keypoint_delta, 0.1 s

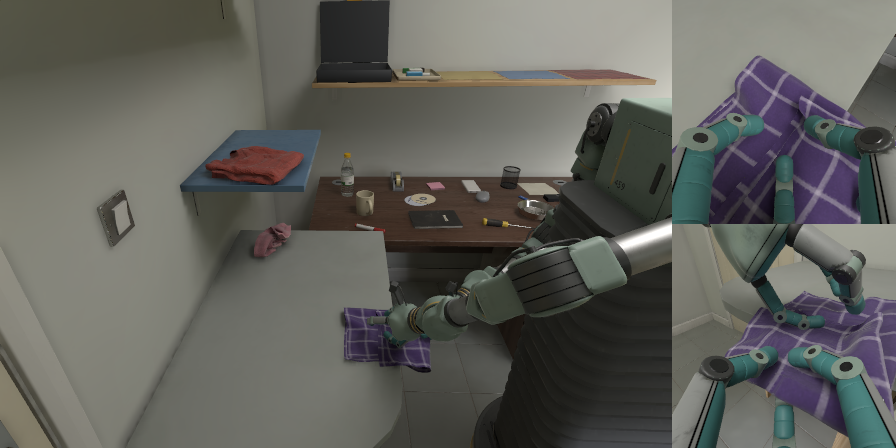R 217 753 767, -81 21 -55, -40 49 78, 14, tips 0 -15 147, 12 6 146, -14 8 146. L 113 726 774, -43 65 63, 53 -38 76, 43, tips 0 30 146, 26 -15 147, -25 -14 146. Base. Camera 1543, -1 48 88, 100 2 0

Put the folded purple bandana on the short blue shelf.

R499497500520477461480525539t500479500i525514500m477513500 L501503500502496504497500498t500500500i500500500m495496501 B500500500
